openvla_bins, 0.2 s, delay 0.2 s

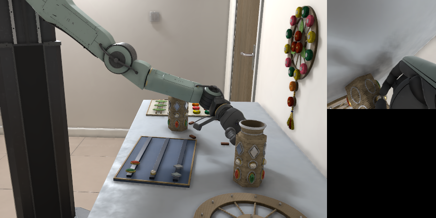R 237 120 868, -8 33 -94, 83 55 13, 2, tips 22 41 129, 24 69 131, 8 54 76, -14 51 68. Camera 431, 1 -96 -29

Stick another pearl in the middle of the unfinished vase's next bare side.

128 128 126 128 128 128 0 128 128 128 128 128 128 128 128 128 128 128 128
